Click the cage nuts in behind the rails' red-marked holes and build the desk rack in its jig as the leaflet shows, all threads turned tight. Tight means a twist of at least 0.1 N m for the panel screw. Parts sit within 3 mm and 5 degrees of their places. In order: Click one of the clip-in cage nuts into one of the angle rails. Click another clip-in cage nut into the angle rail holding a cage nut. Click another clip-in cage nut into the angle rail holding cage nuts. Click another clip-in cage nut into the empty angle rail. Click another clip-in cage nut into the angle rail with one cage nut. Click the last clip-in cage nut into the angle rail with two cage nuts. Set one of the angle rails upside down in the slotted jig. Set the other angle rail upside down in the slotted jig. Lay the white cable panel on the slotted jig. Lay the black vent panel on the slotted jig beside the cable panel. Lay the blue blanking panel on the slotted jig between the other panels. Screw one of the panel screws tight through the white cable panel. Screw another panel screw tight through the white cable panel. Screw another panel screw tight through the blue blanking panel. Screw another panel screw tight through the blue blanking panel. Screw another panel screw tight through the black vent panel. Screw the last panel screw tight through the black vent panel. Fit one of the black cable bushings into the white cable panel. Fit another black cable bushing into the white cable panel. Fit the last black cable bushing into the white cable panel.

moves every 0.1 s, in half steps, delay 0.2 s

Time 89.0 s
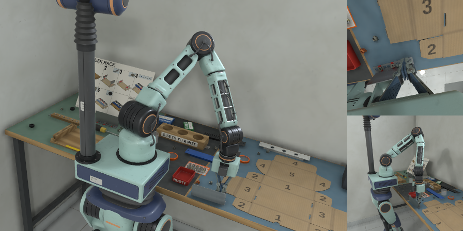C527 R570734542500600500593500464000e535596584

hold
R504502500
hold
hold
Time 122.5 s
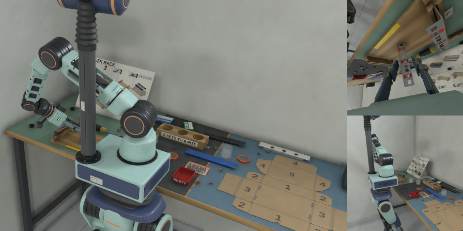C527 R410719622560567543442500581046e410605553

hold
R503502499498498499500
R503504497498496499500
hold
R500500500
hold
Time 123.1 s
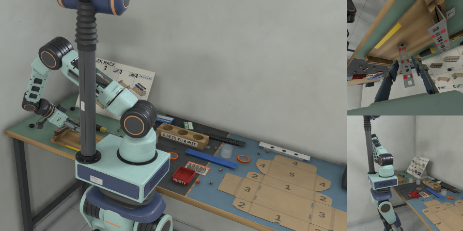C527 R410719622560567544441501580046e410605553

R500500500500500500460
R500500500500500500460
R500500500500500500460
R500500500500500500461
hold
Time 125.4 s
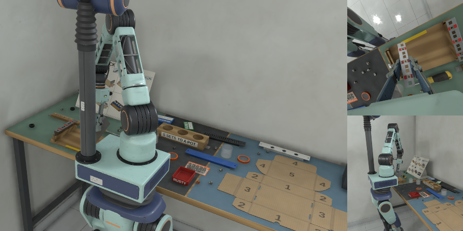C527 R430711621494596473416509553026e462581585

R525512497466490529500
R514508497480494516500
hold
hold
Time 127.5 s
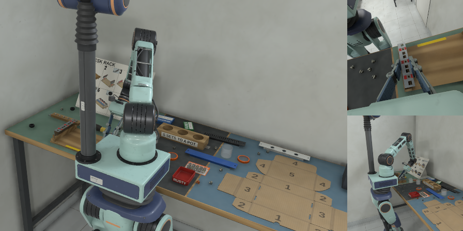C527 R445724617473574438409500541026e480603609

R502504501
R502502501500500500516
hold
hold
hold
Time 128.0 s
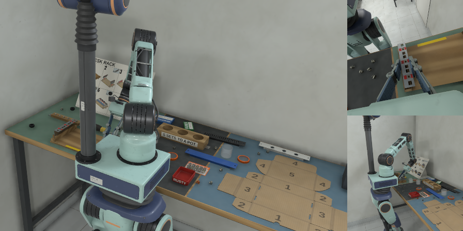C527 R445724617473573438409501541026e480603609

R498496499
R498476499
R500456500
R500464500
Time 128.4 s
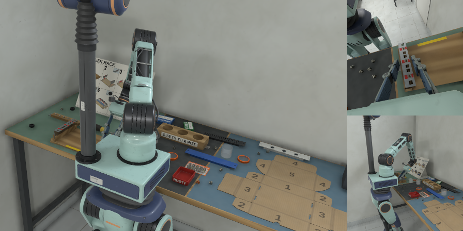C527 R445724617473573438409501541042e480603609

hold
hold
hold
R500484500
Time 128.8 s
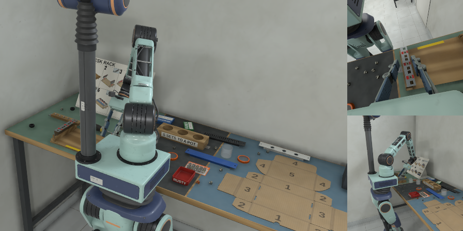C527 R445718617473574438409500541042e481599606

R500468500
R500462500
R500468500
R500482500
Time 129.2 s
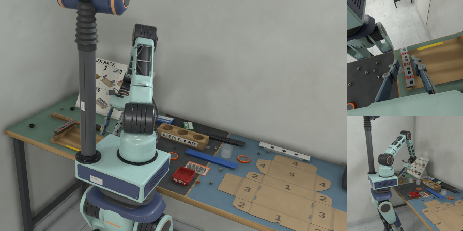C527 R445713617473574438409501541042e481596604

R500494500
hold
R500500500
hold
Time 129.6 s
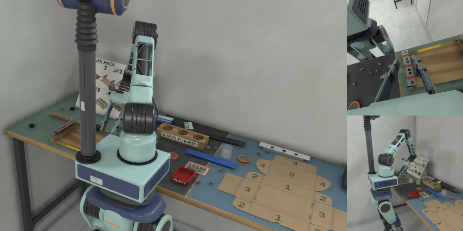C527 R445710617473574438409501541042e481594603

B500499500
B500496500
B500492500
B500489500
B500487500
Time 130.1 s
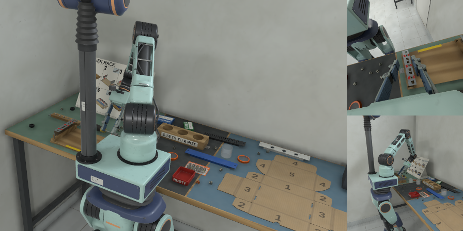C527 R446710616473573438409501541042e482594603

B500484500
B500481500
B500478500
B500476501
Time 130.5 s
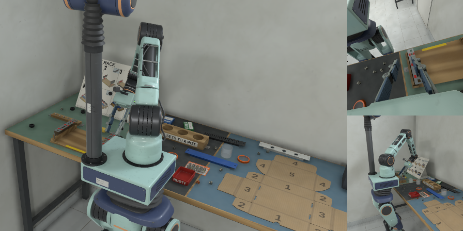C527 R451710614473573438409501541042e487594600

B500474501
B500471500
B500469500
B500468500
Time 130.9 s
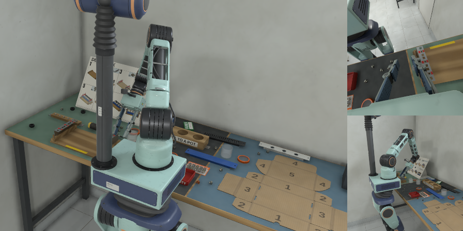C527 R461710609473573438409501540042e496594596

R500500500 B500466500
B500464500
B500463501
B500462501
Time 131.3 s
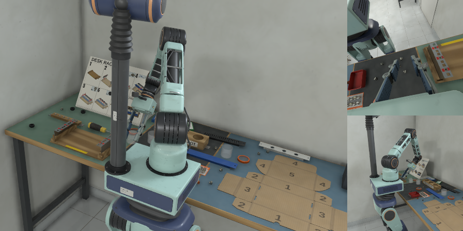C527 R474710604473573438409501541042e509594591

B500461500
B500461500
B500460500
B500460501
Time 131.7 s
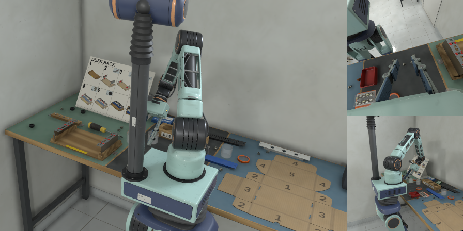C527 R489710597473573438409501540042e524594584

B501460501
B501460500
B500461500
B500462500
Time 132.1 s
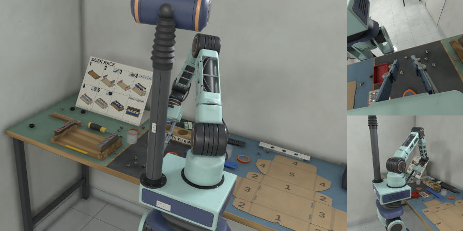C527 R505710590473573438408501540042e539594577

B500464501
B500465500
B500466500
B500467500
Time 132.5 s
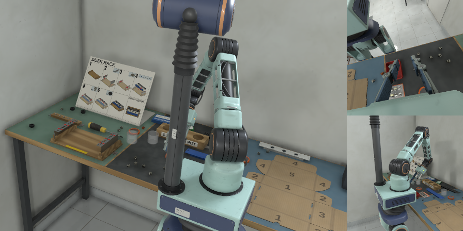C527 R520710584473573438408501540042e555594571

B500470501
B500472501
B500474500
B500477500
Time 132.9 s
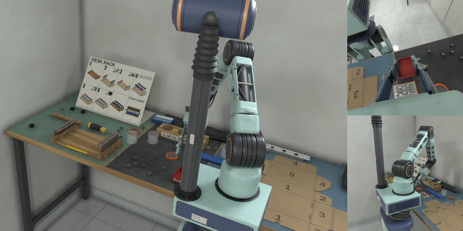C527 R534710577473573438408501540042e570594564

B500479500
B500482500
B500485500
B500488500
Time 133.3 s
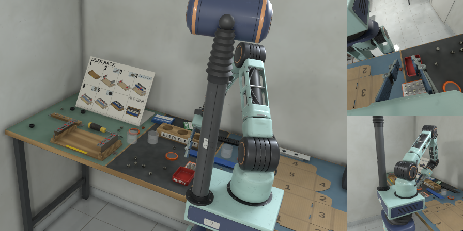C527 R541710574473573438408501540042e577594561

B500491500
B500493500
hold
hold
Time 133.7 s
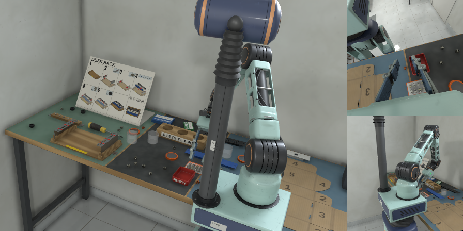C527 R546710572473573438408500540042e582594559

hold
hold
hold
R529500519505488498514
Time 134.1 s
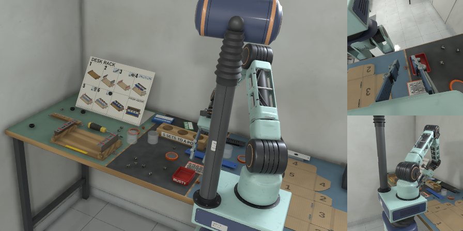C527 R546710572473573438408501540042e583594558

R562502539510476496500
R588502554515468495500
R602502562518460494500
R607502566518458494500
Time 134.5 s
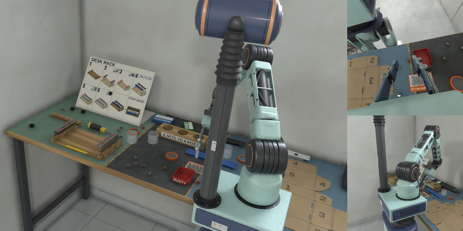C527 R555710577482577439404500529053e583595559

R600502561518460494500
R579502548515468495500
R558500537512476496500
R553502533512478498500
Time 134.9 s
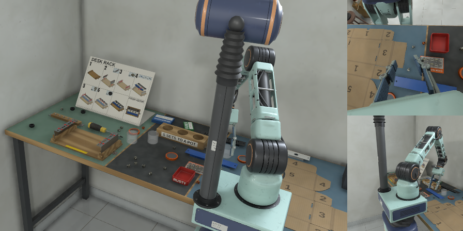C527 R577710591501585447400502501056e586596560

R560502538512476498500
R579500550515468500500
R591502557517464501500
R579502550514468502500
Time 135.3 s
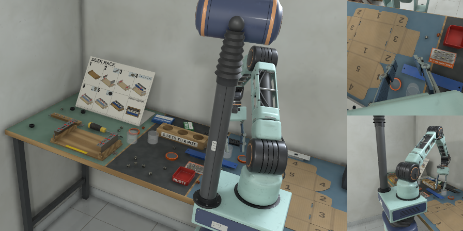C527 R589711599511589456402503483056e588596560

R562502539512476503500
R553500535512478503500
R556500537512476503500
R573502548514470504500
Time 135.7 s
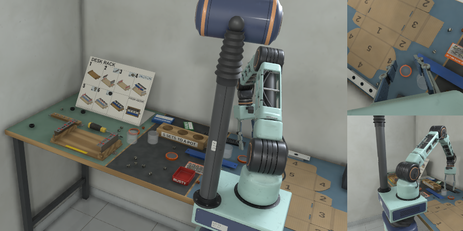C527 R606711609517593468407504463056e594596559

R591502557516464504500
R581502551515468506500
R560500538511476505500
R551500534509480504500
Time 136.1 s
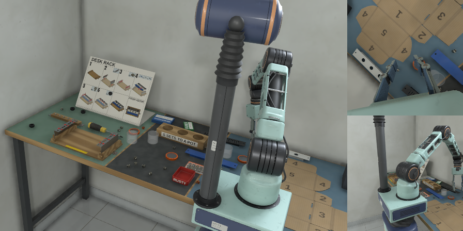C527 R624711621519597483420506441056e604597558

R554500536510478506500
R575502549511470509500
R593502558513462510500
R602506567516458513500
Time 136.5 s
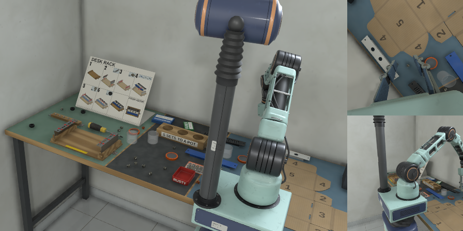C527 R634711628517598492429507430056e610598558

R599512563515460515500
R581532551512468512500
R556550537508478508500
R528560522505486504500
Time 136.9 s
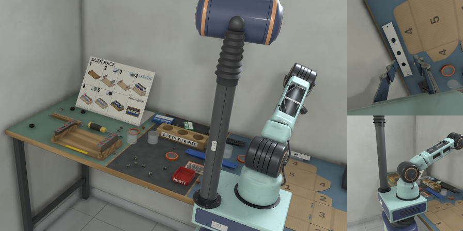C527 R658714642507600506454509412056e629614559

R511556511
R503536503
R500512500
hold
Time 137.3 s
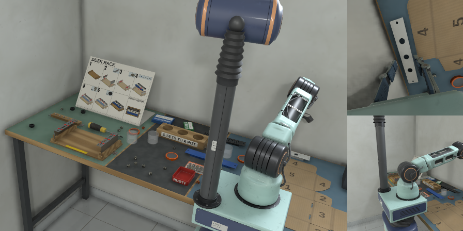C527 R662725645504600508459509409056e632624561

hold
hold
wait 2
R499520497498500495493
R499540497497500492500
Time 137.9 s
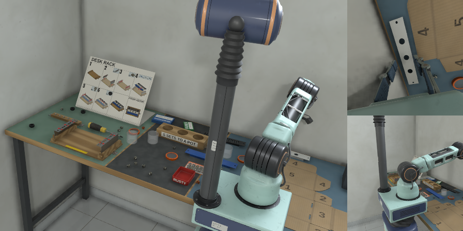C527 R662725645505600509459510409056e632624561

R496542498496500494500
R500528500
R501514498
hold
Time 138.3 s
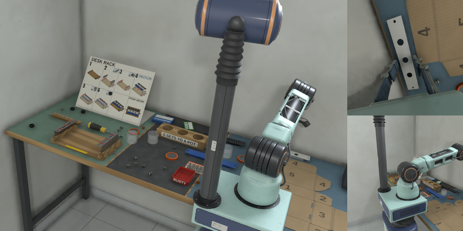C527 R661732645509599506459509409049e631628564

hold
R500500500
R500502500500500500460
R500502500500500500460
R500500500500500500460
